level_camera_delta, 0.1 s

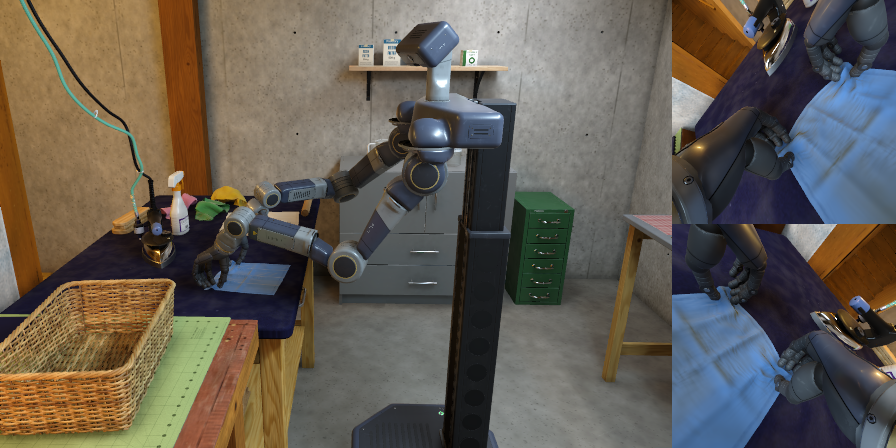R -320 637 1531, 0 100 0, -97 0 -25, 14, tips 16 36 121, 21 64 124, 4 66 124, -12 66 122, -28 68 109. L -344 637 1372, -1 100 0, 87 1 -49, 16, tips 16 -34 122, 21 -64 124, 4 -67 124, -12 -66 122, -28 -68 109. Base. Camera 1511, 0 32 95, 100 0 0

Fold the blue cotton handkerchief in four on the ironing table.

R502504500500500500486t507541474i499476490m500486495r500497500l500497500 L503505500500500499484t506458474i499525490m501514495r500504500l500504500 B500500500
